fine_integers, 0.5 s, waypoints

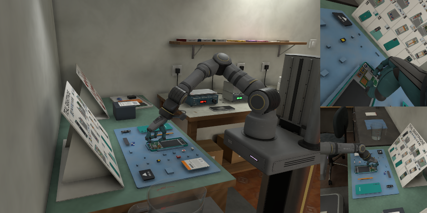R 522 -75 22, -7 0 -100, 100 -2 -7, 9, tips 15 24 90, 15 54 91, 6 36 59. Base. Camera 804 749 452, -32 -90 -30, -94 33 1
52229,-7452,2230,-22148,-21618,728,897,1478,2381,9042,1457,5442,9130,565,3633,5941,0,0,0

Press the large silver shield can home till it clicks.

51439,-7692,2371,-21615,-21569,1297,835,1416,2453,9039,1487,5474,9130,564,3648,6135,4,-6,1
